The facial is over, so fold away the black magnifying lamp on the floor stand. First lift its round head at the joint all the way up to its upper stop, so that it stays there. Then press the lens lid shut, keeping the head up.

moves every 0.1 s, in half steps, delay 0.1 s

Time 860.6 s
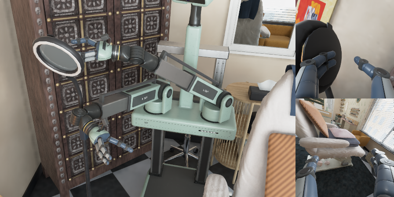C528 R478669457575529440449468420126t500425646i512574647m488574647e447657513 L431580504401487490496462592045t500532646i512469647m488471646e509603522

Lm500496500
hold
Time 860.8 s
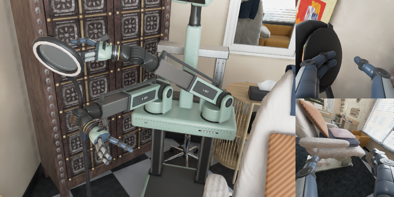C528 R478669457575529440449468420126t500425646i512574647m488574647e447657513 L431580504401488490496462592044t500532646i512469647m488472646e508603522

Lm500493501
hold
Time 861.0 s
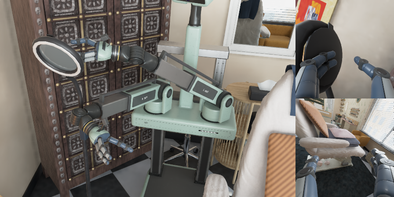C528 R478669457575529440449468420126t500425646i512574647m488574647e447657513 L431580504401488490496462592044t500532646i512469647m488473646e508603522

Lm500492501
Lm500491501
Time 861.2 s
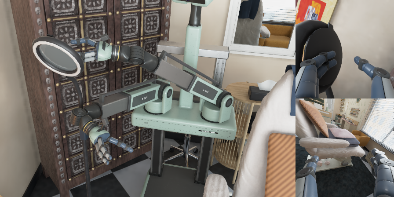C528 R478669457575529440449468420126t500425646i512574647m488574647e447657513 L431580504401488490496462592044t500532646i512469647m488472646e508603522

L506504503
L520502518m500490501
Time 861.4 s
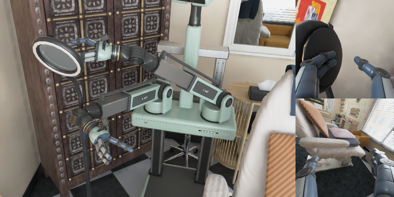C528 R478669457575529440449468420126t500425646i512574647m488574647e447657513 L431580504401488490496462592044t500532646i512469647m488472646e508603522

L545504528
L577506528
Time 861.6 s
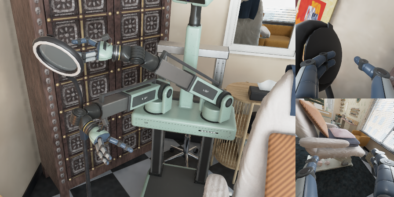C528 R477669457575529440449468420126t500425646i512574647m488574647e447657513 L432580505401488490496462592047t500532646i512469647m488466647e509603523

L604510517t500512500i500488500m500490500
L623518501t500515500i500485500m500491500
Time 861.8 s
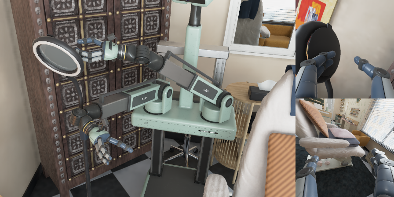C528 R477669457575529440449468420126t500425646i512574647m488574647e447657513 L438580508401488490496462592050t500532646i512469647m488463647e514603525

R502502500 L625522487t500511500i500489500m500495500
L621524480t500516500i500483500m500487500
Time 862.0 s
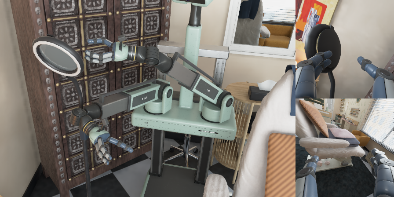C528 R478669457575529440449468420126t500425646i512574647m488574647e447657513 L449581508401487490496462592069t500543646i512459647m488456647e523605527

L602520477t500510500i500490500m500491500
L580516480t500519499i500481499m500481499
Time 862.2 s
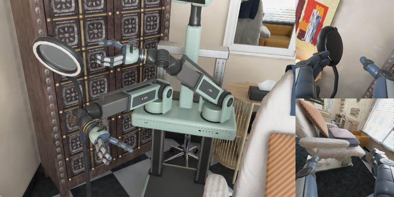C528 R478669457575529440449468420126t500425646i512574647m488574647e447657513 L459583506401487490496462592083t500551646i512451647m488451648e532607526

L553512485t500521500i500477499m500477499
L527508491t500516500m500481499
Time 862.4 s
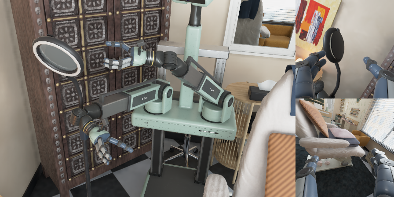C528 R478669457575529440449468420126t500425646i512574647m488574647e447657513 L465585505401487490496462592102t500560646i512441647m488441647e539609525

Lt500508500
Lt500505499i500498500
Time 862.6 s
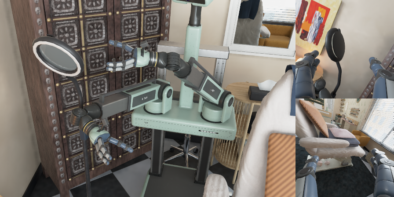C528 R478669457575529440449468420126t500425646i512574647m488574647e447657513 L467585504401487491496462592126t500572646i512427646m488427647e542610525

Lt500503499
hold
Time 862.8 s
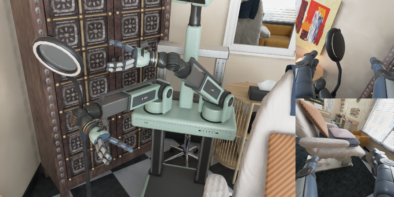C528 R478669457575529440449468420126t500425646i512574647m488574647e447657513 L467585504401487491496462592126t500574646i512426646m488426646e542610525

hold
L502502500
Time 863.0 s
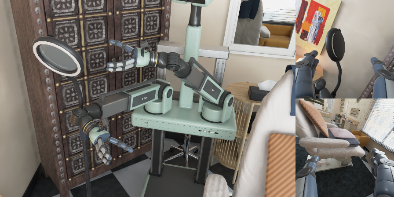C528 R478669457575529440449468420126t500425646i512574647m488574647e447657513 L467585504401488491496462592126t500575645i512426646m488426646e542610525

hold
hold
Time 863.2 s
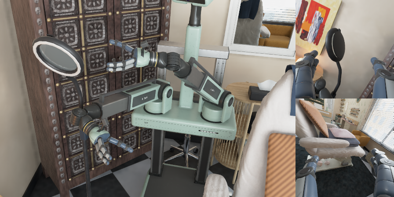C528 R478669457575529440449468420126t500425646i512574647m488574647e447657513 L467585504401488491496462592126t500575645i512426646m488426646e542610525

hold
hold
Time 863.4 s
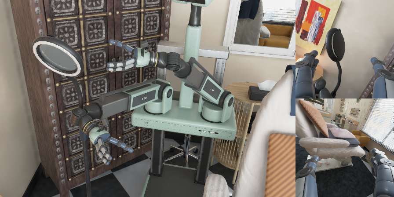C528 R478669457575529440449468420126t500425646i512574647m488574647e447657513 L467585504401488491496462592126t500575645i512426646m488426646e542610525

hold
hold
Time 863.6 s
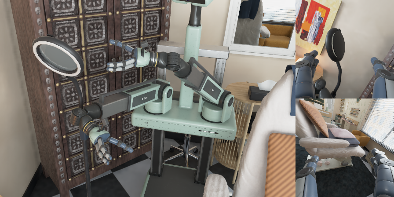C528 R478669457575529440449468420126t500425646i512574647m488574647e447657513 L467585504401488491496462592126t500575645i512426646m488426646e542610525

hold
hold
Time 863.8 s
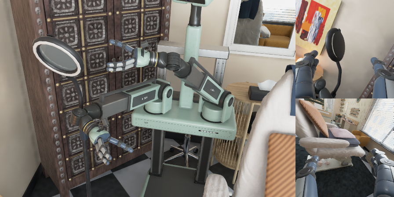C528 R478669457575529440449468420126t500425646i512574647m488574647e447657513 L467585504401488491496462592126t500575645i512426646m488426646e542610525

hold
hold
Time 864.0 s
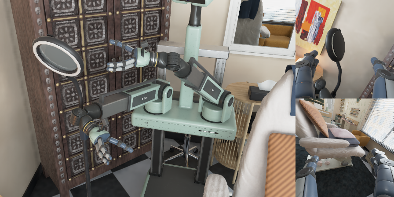C528 R478669457575529440449468420126t500425646i512574647m488574647e447657513 L467585504401488491496462592126t500575645i512426646m488426646e542610525

done
